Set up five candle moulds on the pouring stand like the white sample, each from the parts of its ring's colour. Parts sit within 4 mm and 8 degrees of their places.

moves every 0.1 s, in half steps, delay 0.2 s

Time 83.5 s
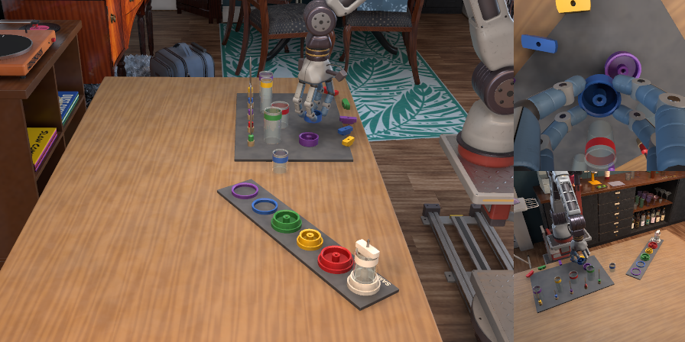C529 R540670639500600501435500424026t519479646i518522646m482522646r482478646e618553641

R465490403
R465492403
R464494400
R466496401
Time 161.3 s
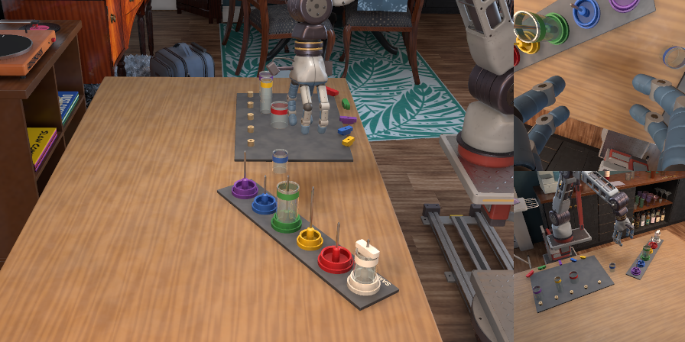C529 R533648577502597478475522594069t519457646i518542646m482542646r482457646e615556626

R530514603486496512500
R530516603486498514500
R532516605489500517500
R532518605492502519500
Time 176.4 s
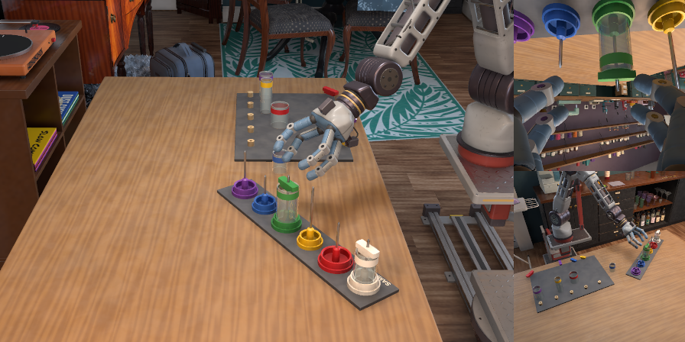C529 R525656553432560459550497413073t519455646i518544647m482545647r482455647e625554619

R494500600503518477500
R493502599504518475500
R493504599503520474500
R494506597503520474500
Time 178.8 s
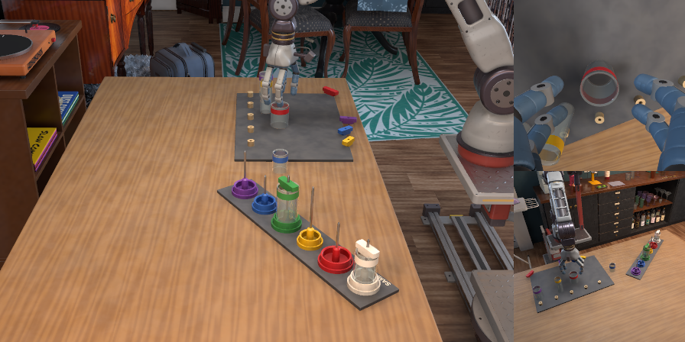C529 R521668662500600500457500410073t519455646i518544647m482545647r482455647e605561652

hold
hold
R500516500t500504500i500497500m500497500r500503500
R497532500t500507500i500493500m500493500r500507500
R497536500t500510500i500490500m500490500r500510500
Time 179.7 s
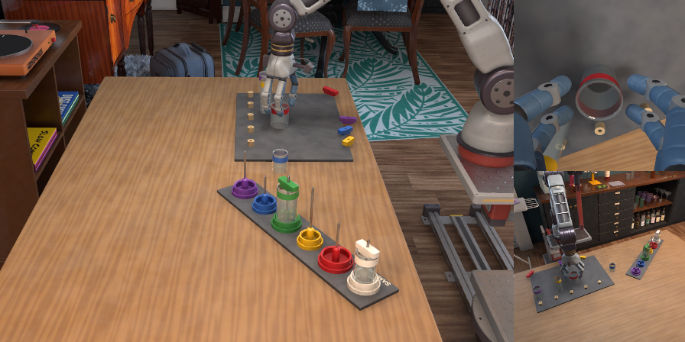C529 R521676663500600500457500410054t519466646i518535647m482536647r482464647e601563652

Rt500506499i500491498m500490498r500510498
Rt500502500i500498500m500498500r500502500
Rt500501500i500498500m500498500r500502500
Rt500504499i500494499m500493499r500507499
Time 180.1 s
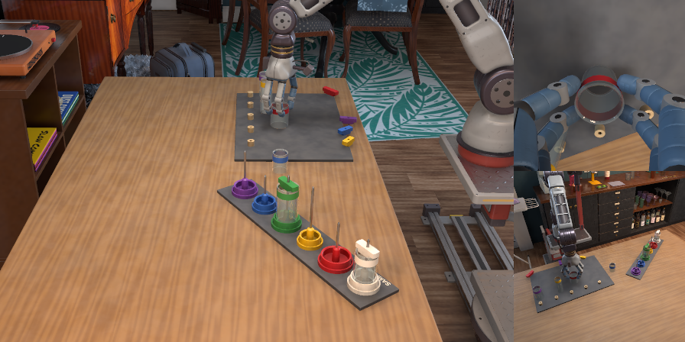C529 R521676663500600500457500410034t519475646i518525646m482525646r482474646e601563652

Rt500508497i500488496m500487496r500512496
R501496498i500488496r500512496
R501482498
R502468491
R505458461
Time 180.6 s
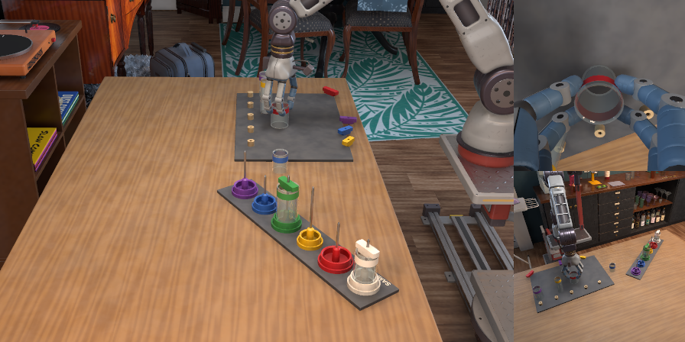C529 R521676662500600500456500410031t519476646i518523646m482523646r482476646e601563652

R510452426
R515454407
R516462400
R515466397
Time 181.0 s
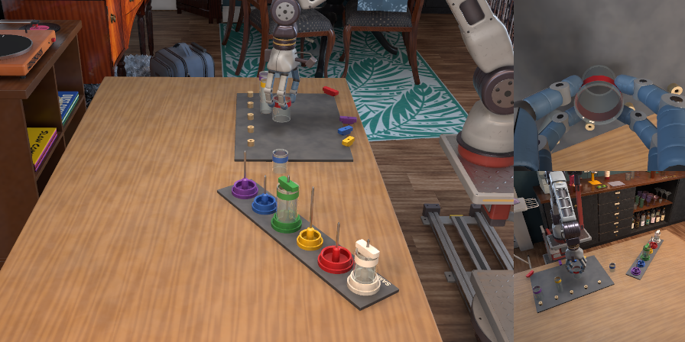C529 R522666651499600500457500410031t519476646i518523646m482523646r482476646e607559646

R515466397
R515466397
R516468396
R515470394
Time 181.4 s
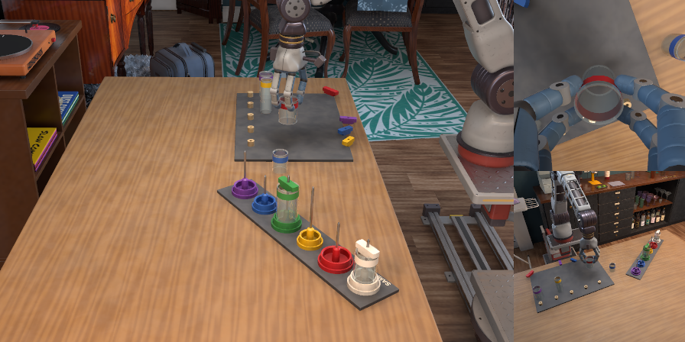C529 R525660632500600501457501410031t519476646i518523646m482523646r482476646e611557640

R515470394
R516470396
R516472396
R515474394
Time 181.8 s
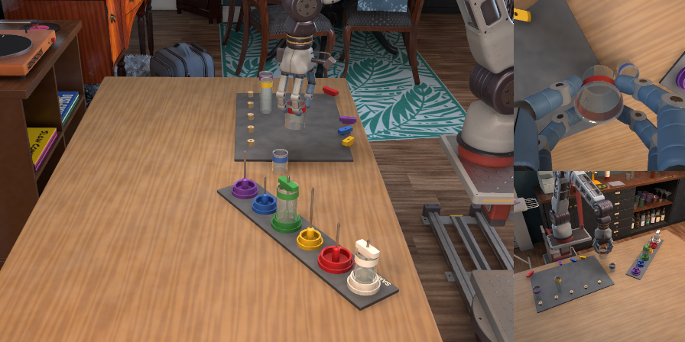C529 R529652606500600501457501410031t519476646i518523646m482523646r482476646e615556630

R515474394
R515474394
R515476394
R516478393
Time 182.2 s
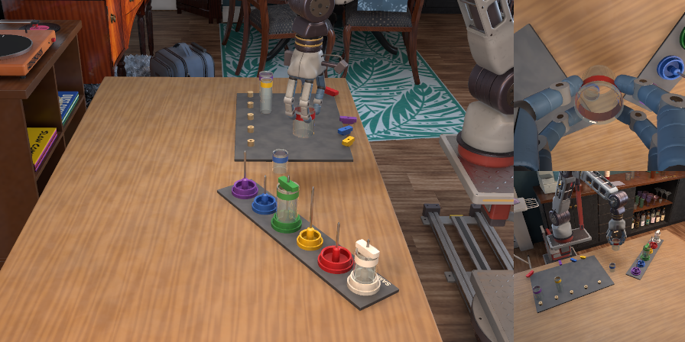C529 R532647586500600501457501410031t519476646i518523646m482523646r482476646e615557623

R516478393
R516480393497500500500
R516482393
R516484393
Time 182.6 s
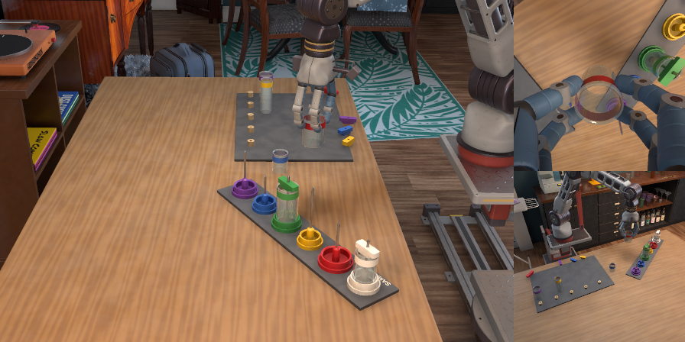C529 R536642563500600501457501410031t519476646i518523646m482523646r482476646e614561613

R516488393
R515492392
R516498390
R517506391
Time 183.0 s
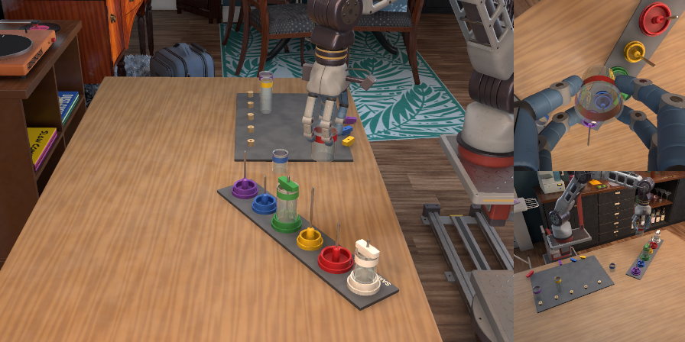C529 R539638539500600500457500410031t519476646i518523646m482523646r482476646e611567601

R516518396
R513540406
R511564422
R506586454
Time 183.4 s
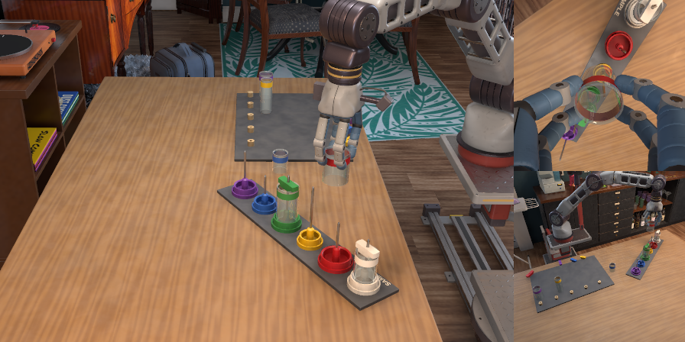C529 R543640516500600500457500410031t519476646i518523646m482523646r482476646e607581585

R502598481
R500592497
R500576500
R500552500
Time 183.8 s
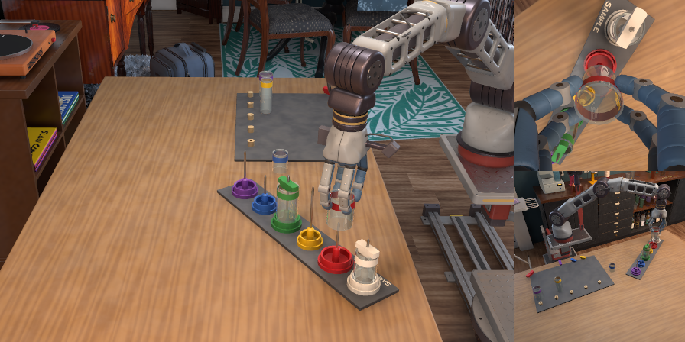C529 R544660505500600501457500410031t519476646i518523646m482523646r482476646e605591577

R500532500
R500514500
hold
hold
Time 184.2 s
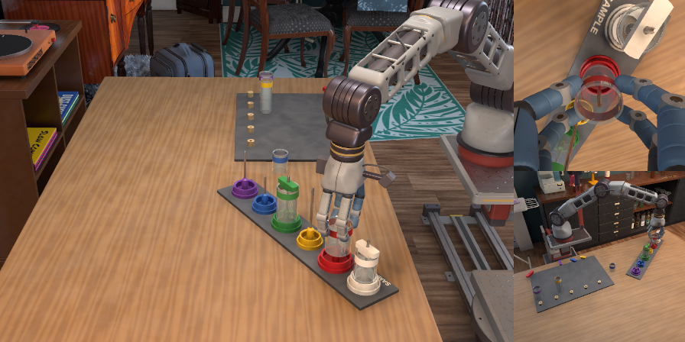C529 R544669504500600500457500410031t519476646i518523646m482523646r482476646e604592576

R499500502
R499504502
R500508500
R500510500500500503500
R500510500
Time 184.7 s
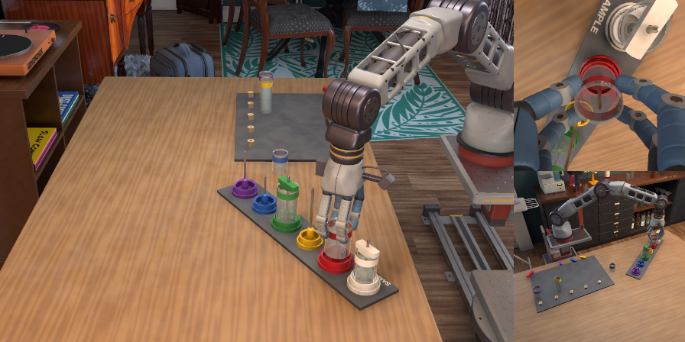C529 R544671505500600500457500410031t519476646i518523646m482523646r482476646e604592576

R500510500
R498512499
R500510500
R500510500
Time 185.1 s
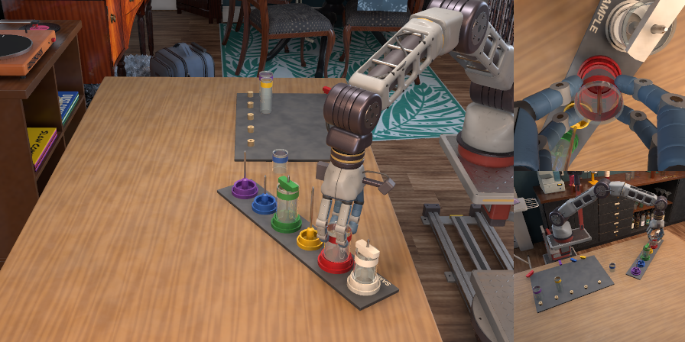C529 R544673505498600500457500410031t519476646i518523646m482523646r482476646e604592576

R500510500
R500510500
hold
R500502500
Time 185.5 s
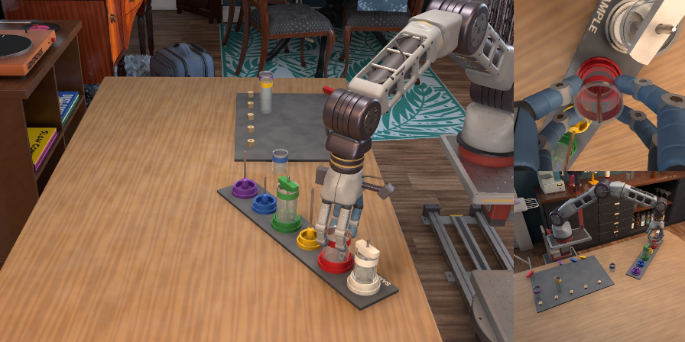C529 R544675505498600500457500410031t519476646i518523646m482523646r482476646e604592576

hold
hold
Rt500503500i500495499m500494499r500506499
R500500500t500500501i500499500m500499500r500501500
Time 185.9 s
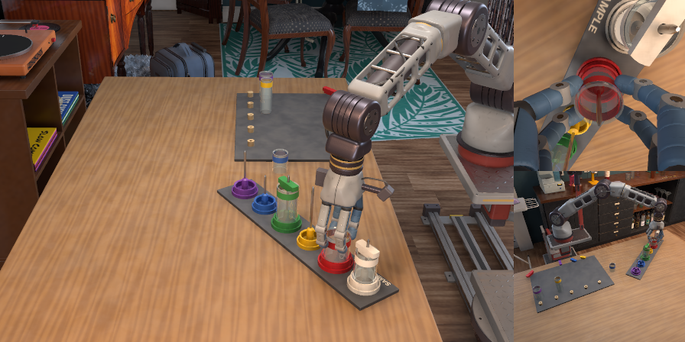C529 R544675505498600500457500410031t519476646i518524646m482523646r482476646e604593576

R500498500t500499500i500501500m500501500r500499500
R500498500
R500498500t500499500i500501500m500501500r500499500
R500494500t500499500i500501500r500499500
R500480500t500495500i500505500m500505500r500495500
R500462503t500490500i500510500m500510500r500491500
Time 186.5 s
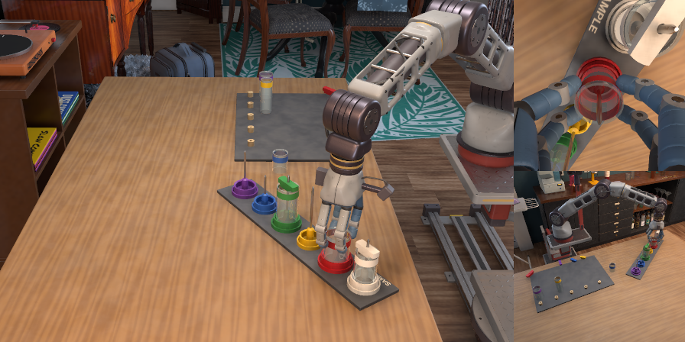C529 R544675505498600500457500410035t519474646i518525646m482525646r482474646e604593576

R498434509t499492500i500508500
R495412522t499496500m500505500r500496500
R492410545
R488424570
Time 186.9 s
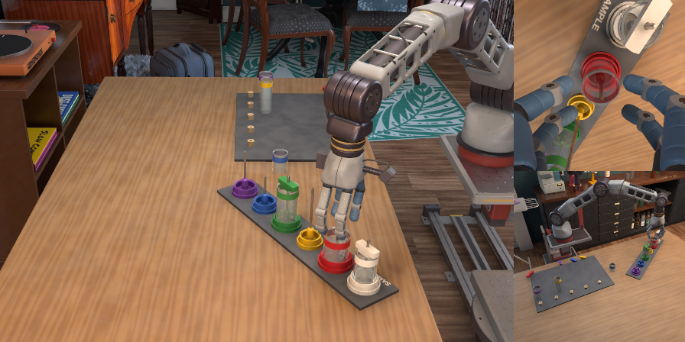C529 R544664506498600500457499410052t519466646i518533646m482534646r482466646e605590577

R484442587
R481456598
R479468603501500498500
R482476606i500500501
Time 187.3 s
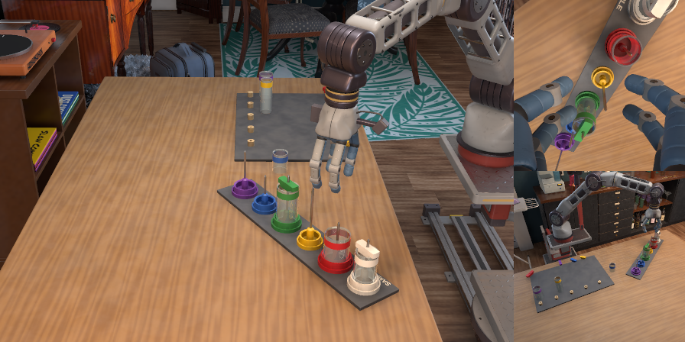C529 R540648524498600500457499410053t518465646i518534646m482534646r482466646e608575591

R481484608
R481486608
R479490606
R481492608
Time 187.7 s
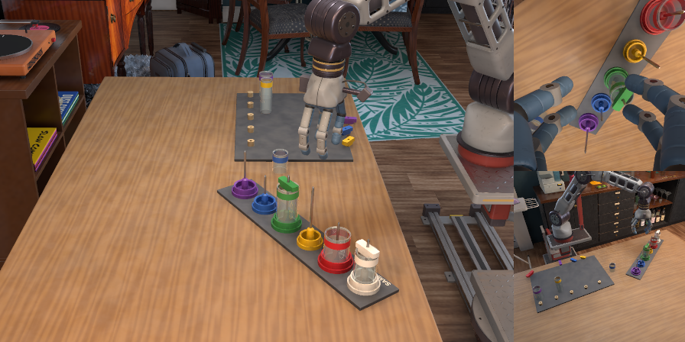C529 R537644545499600500457499410053t518465646i518535647m482534646r482466646e610567602

R480496609
R481498608
R481500608
R480500609
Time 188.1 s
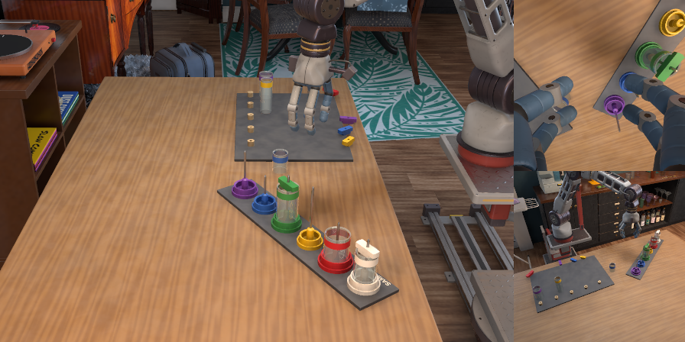C529 R532643568499600500457499410053t518465646i518534647m482534646r482466646e613561614

R478502608
R481504608501500498500
R481506608
R481506608
